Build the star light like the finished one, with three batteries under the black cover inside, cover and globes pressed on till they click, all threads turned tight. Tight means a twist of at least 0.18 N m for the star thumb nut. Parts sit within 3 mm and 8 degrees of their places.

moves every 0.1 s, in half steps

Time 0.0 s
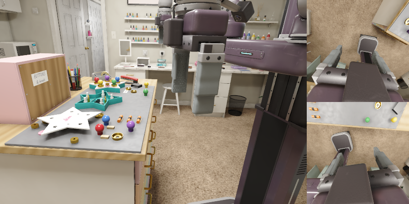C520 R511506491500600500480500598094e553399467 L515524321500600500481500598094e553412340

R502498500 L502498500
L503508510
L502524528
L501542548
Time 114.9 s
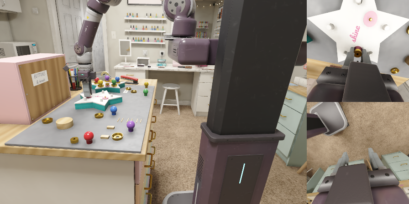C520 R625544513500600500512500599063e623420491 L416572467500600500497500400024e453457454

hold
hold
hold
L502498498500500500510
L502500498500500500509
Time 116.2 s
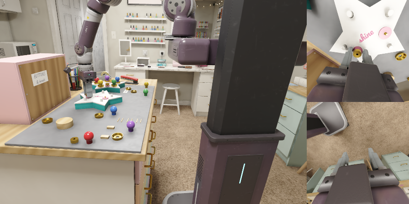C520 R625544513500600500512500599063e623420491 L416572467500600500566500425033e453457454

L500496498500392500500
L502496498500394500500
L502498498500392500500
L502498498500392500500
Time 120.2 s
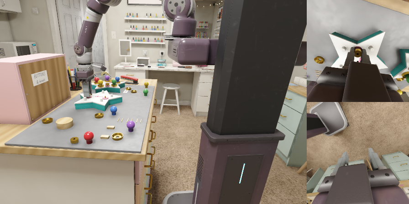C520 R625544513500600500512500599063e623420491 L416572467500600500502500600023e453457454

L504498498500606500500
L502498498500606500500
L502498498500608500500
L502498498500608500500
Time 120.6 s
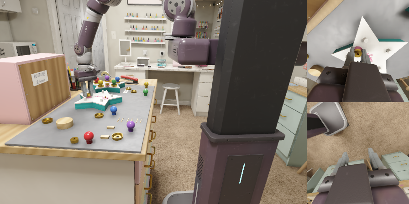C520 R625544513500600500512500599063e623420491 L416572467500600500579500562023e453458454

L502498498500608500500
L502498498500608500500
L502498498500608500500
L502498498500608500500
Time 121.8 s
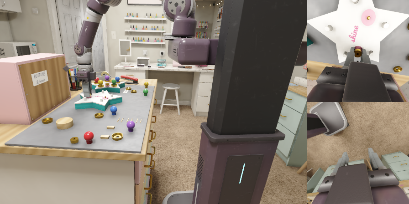C520 R625544513500600500512500599063e623420491 L416572467500600500491500400023e453458454

hold
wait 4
L502498496
hold
hold
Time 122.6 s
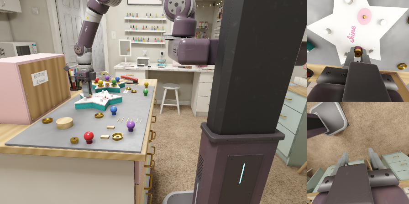C520 R625544513500600500512500599063e623420491 L416572467500600500486500401023e453458454

L502498496500500500510
hold
hold
hold
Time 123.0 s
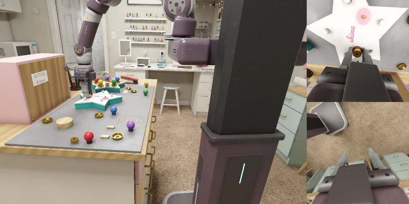C520 R625543513500600500512500599063e623420491 L416573466500600500486500401033e453458454

L502498500500476500500
L502496500500434500500
L502496498500404500500
L502498498500396500500
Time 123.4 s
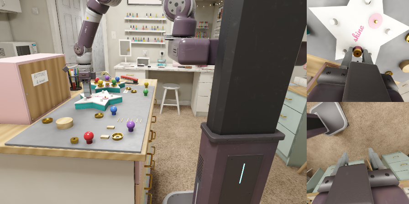C520 R625544513500600500512500599063e623420491 L416572467500600500527500404033e453458454

L502498498500394500500
L502498498500394500500
L502496498500394500500
L502498498500394500500
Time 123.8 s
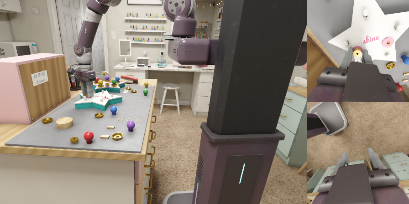C520 R625544513500600500512500599063e623420491 L416573466500600500587500451033e453458454

L502498498500394500500
L502498498500392500500
L502496498500394500500
L502496498500394500500
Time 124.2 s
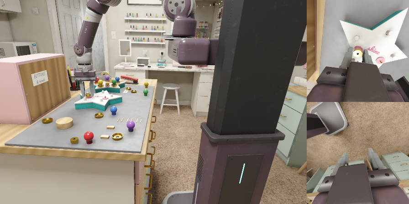C520 R625544513500600500512500599063e623420491 L416573466500600500596500527033e453458454

L502498498500394500500
L502498498500394500500
L502498498500396500500
L502496498500394500500
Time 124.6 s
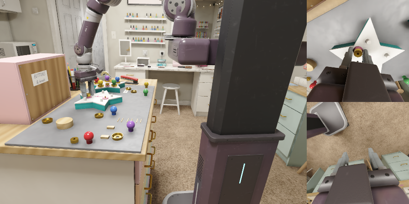C520 R625544513500600500512500599063e623420491 L416573466500600500550500587033e453458454

L502496498500392500500
L502498498500394500500
L502498498502394500500
L502498498502394500500
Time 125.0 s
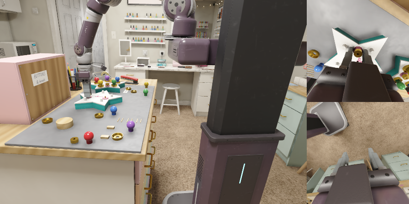C520 R625544513500600500512500599063e623420491 L416573466500600500473500596033e453458454

L502496498500394500500
L502498498500394500500
L502498500500394500500
L504498498500394500500
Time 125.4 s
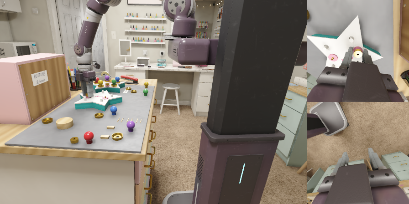C520 R625544513500600500512500599063e623420491 L416573466500600500413500549033e453458454

L502496498500394500500
L502496498500394500500
L502498498500394500500
L502498498500394500500
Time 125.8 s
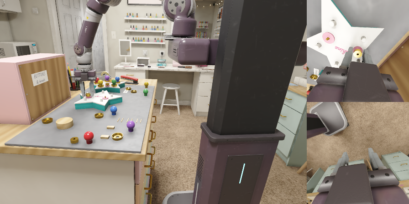C520 R625544513500600500512500599063e623420491 L416573466500600500404500473033e453458454

L502498498500418500500
L502496498500458502500
hold
hold
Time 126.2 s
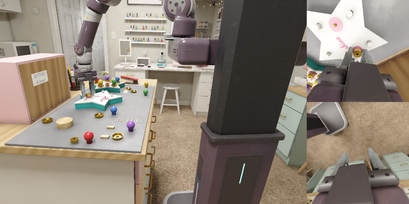C520 R625544513500600500512500599063e623420491 L416572466500600500421500439033e453457454

L502498498500502500479
hold
hold
hold
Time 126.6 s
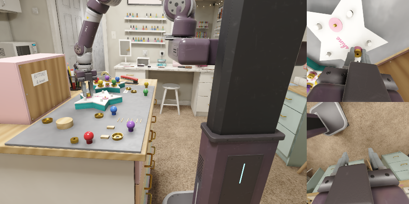C520 R625544513500600500512500599063e623420491 L416572467500600500420500440023e453457454

L502498498502522500500
L502498498502564500500
L502498498500596500500
L502498498500606500500
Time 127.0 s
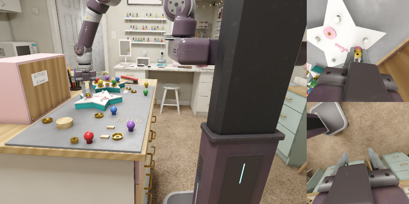C520 R625544513500600500512500599063e623420491 L416572466500600500406500467023e453457454

L502498498500606500500
L502498498500606500500
L504498498500606500500
L504498498500606500500
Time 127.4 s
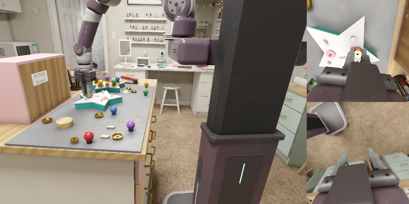C520 R625544513500600500512500599063e623420491 L416572466500600500414500552023e453458454

L504498498500606500500
L504498498500608500500
L504498498500608500500
L504498498500606500500
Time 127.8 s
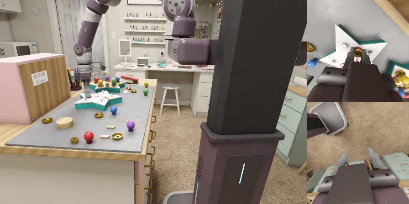C520 R625544513500600500512500599063e623420491 L415572467500600500476500597023e453458454

L506498496500606500500
L506498496500606500500
L506498496500606500500
L506498496500608500500
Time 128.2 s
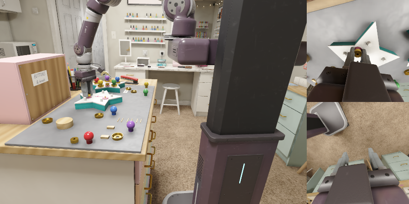C520 R625544513500600500512500599063e623420491 L416573467500600500551500586023e453458454

L504498496500606500500
L504498494500606500500
L504498494500606500500
L504498494500608500500
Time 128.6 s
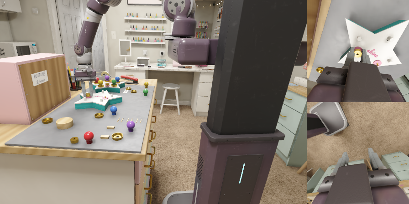C520 R625544513500600500512500599063e623420491 L416573467500600500594500534023e453458454

L504498494500606500500
L504498494500606500500
L502498494500606500500
L502498494500604500500
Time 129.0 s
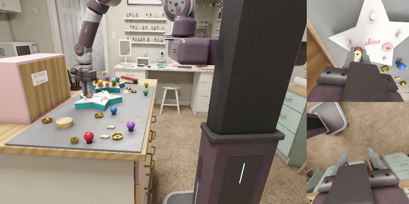C520 R625544513500600500512500599063e623420491 L416573467500600500585500448023e453458454

L502498494500604500500
L502498494500608500500
L502498496500608500500
L500498496500606500500
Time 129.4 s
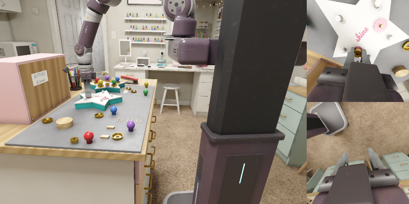C520 R625544513500600500512500599063e623420491 L416573467500600500524500403023e453458454

L500498496500582500500
L500498496500540500500
L500498496500512500500
hold
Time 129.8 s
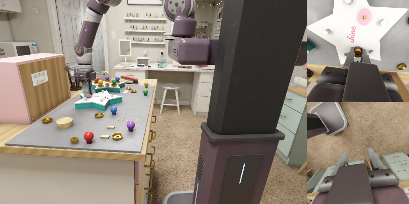C520 R625544513500600500512500599063e623420491 L416573467500600500486500401023e453458454

hold
L500498496500498500510
hold
hold
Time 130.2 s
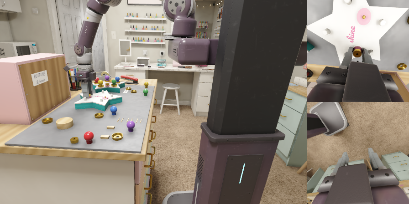C520 R625544513500600500512500599063e623420491 L416573466500600500487500401033e453458454

hold
L502498500502476500500
L502496500502436500500
L502496498500406500500
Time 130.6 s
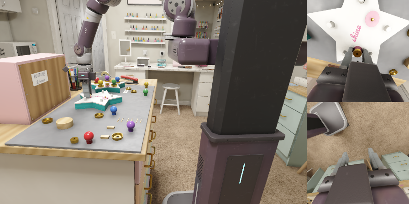C520 R625544513500600500512500599063e623420491 L416573467500600500517500402033e453458454

L502498498500394500500
L504498498500394500500
L504498498500394500500
L502496498500392500500
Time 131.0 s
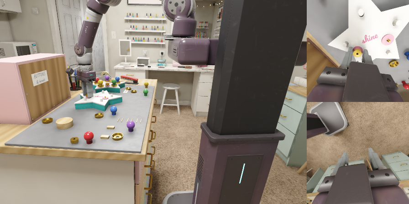C520 R625544513500600500512500599063e623420491 L416573467500600500576500435033e453458454

L502498498500394498500
L502498498500394498500
L502498498500394500500
L502496498500394500500
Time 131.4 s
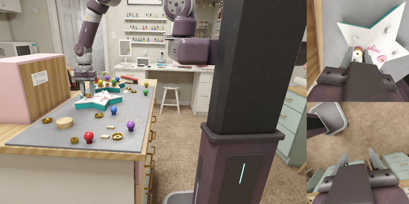C520 R625544513500600500512500599063e623420491 L416573467500600500598500517033e453458454

L502496498500396500500
L502498498500394500500
L502498498500392500500
L502498498500392500500
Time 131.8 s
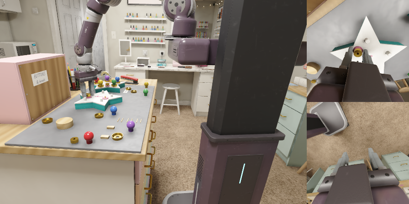C520 R625544513500600500512500599063e623420491 L416573466500600500565500576033e453458454

L502496498500394500500
L502496498500394500500
L502498498502392500500
L502498498502394500500
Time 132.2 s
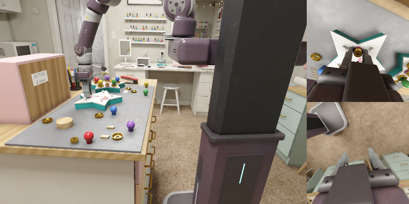C520 R625544513500600500512500599063e623420491 L416573466500600500482500598033e453458454

L502498498500396500500
L502496498500394500500
L502498498500394500500
L502498498500394500500
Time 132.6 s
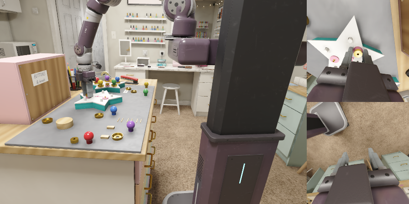C520 R625544513500600500512500599063e623420491 L416573466500600500418500557033e453458454

L502498498500394500500
L502496498502392500500
L502496498502394500500
L502498498500394500500
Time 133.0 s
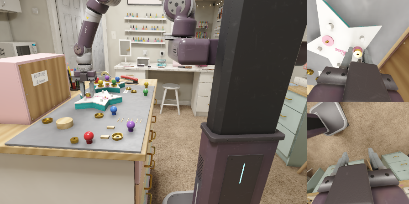C520 R625544513500600500512500599063e623420491 L416573466500600500402500483033e453458454

L502498498500394500500
L502498500500416500500
L502496498500460500500
L502498498500490500500
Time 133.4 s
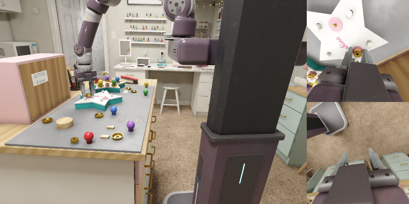C520 R625544513500600500512500599063e623420491 L416573467500600500420500440033e453458454

hold
L502498498500500500479
L502496498
hold
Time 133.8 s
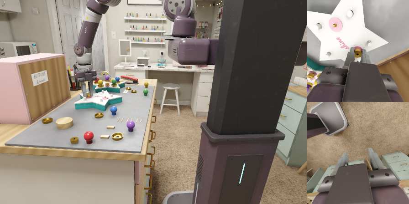C520 R625544513500600500512500599063e623420491 L416573466500600500421500439023e453458454

hold
L502496498500524500500
L502496498500566502500
L502496498500596502500
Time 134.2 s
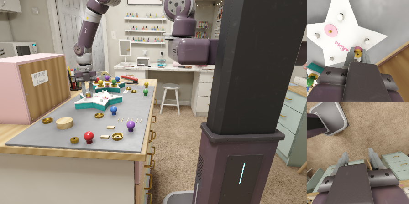C520 R625544513500600500512500599063e623420491 L416573466500600500409500458023e453458454

L502496498500604500500
L502496498500606500500
L504496498500606500500
L504496498500608500500
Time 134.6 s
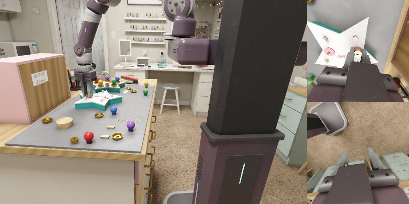C520 R625544513500600500512500599063e623420491 L416573466500600500410500543023e453458454

L504496498500608500500
L504496498500604500500
L504496498502604500500
L504496498502606500500
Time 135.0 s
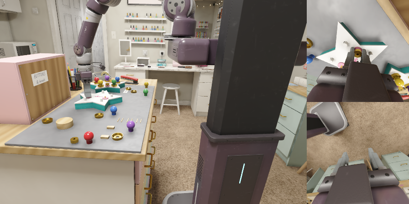C520 R625544513500600500512500599063e623420491 L416573467500600500466500594023e453458454

L504496498500608500500
L506496498500606500500
L506496496500606500500
L506496496500606500500
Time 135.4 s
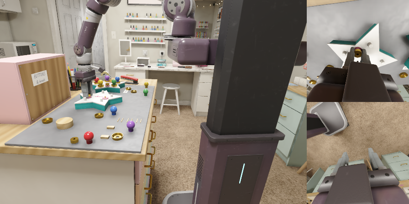C520 R625544513500600500512500599063e623420491 L415573467500600500534500594023e453458454

L504496496500606500500
L504496496502606500500
L504496496502606500500
L504496496500604500500
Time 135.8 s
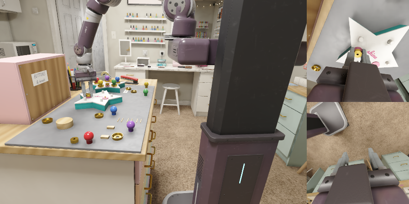C520 R625544513500600500512500599063e623420491 L416573467500600500594500534023e453458454

L504496496500606500500
L504496496500608500500
L504496496500606502500
L502496496500604502500
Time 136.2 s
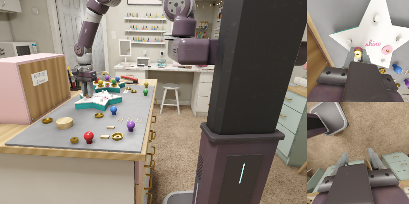C520 R625544513500600500512500599063e623420491 L416573467500600500590500457023e453458454

L502496496500606500500
L502496496500606500500
L502496496500606502500
L502496496500606502500
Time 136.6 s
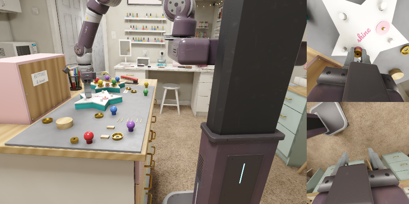C520 R625544513500600500512500599063e623420491 L416573467500600500534500406023e453458454

L502496496500606500500
L502496496500584500500
L502496496500542500500
hold
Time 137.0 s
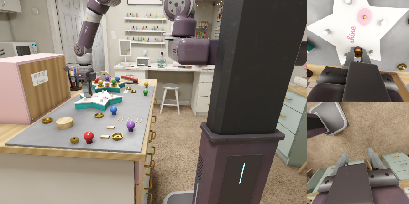C520 R625544513500600500512500599063e623420491 L416573467500600500486500401023e453458454

hold
L502496498500498500510
hold
hold
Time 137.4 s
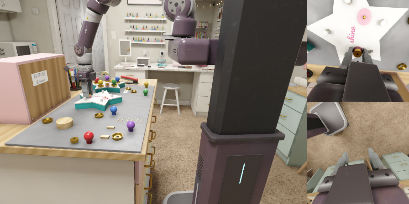C520 R625544513500600500512500599063e623420491 L416573467500600500487500401033e453458454

hold
L500498498502492500500
L500498498502456500500
L502498498500418500500
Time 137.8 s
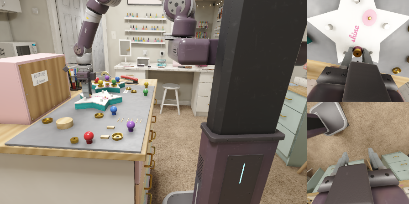C520 R625544513500600500512500599063e623420491 L416573467500600500508500400033e453458454

L504498498498398500500
L502498498500394500500
L502498498500394500500
L502496498500394500500
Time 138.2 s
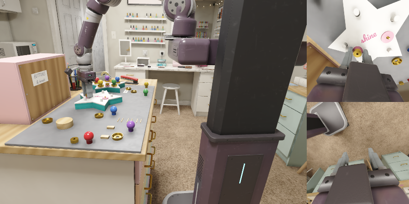C520 R625544513500600500512500599063e623420491 L416573466500600500576500435033e453458454

L502496498500394500500
L502498498500392500500
L502498498500394500500
L502496498500394500500
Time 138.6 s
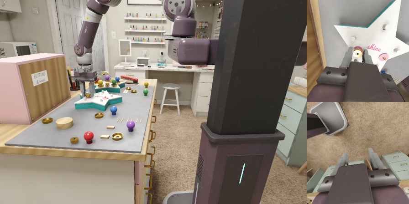C520 R625544513500600500512500599063e623420491 L416573467500600500600500498033e453458454

L502496498500394500500
L504498498500394500500
L502498498500394500500
L502498498500394500500
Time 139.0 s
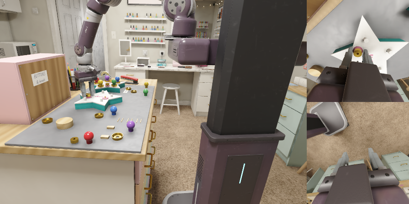C520 R625544513500600500512500599063e623420491 L416573467500600499572501569033e453458454

L502498498502394500500
L502498498502392500500
L502496498500394498500
L502496498500392498500
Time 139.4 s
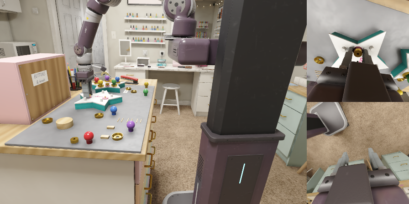C520 R625544513500600500512500599063e623420491 L416573466500600500502500600033e453458454

L502498498500394500500
L502498498500394500500
L502498498500396500500
L502496498500394502500
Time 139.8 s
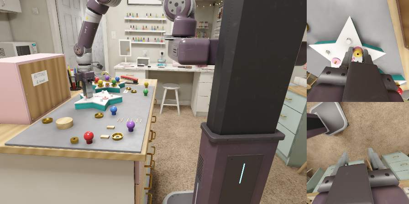C520 R625544513500600500512500599063e623420491 L416573466501600500424501565033e453458454

L502496498500394502500
L502496500500400500500
L502498498500438500500
L502498498500476500500
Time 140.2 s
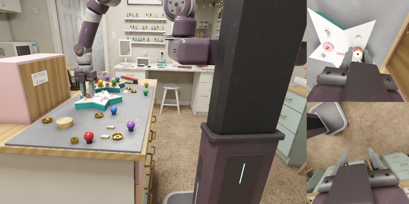C520 R625544513500600500512500599063e623420491 L416573466500600500401500513033e453458454

hold
L502498498502500500479
hold
L504498498500502500500
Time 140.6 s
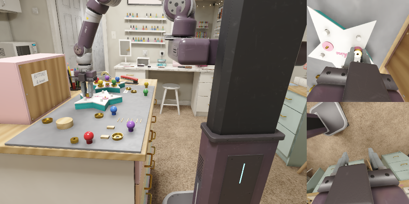C520 R625544513500600500512500599063e623420491 L416573467500600500401500513023e453458454

hold
L504498498500508500500
L502498498500544500500
L502498498500586500500
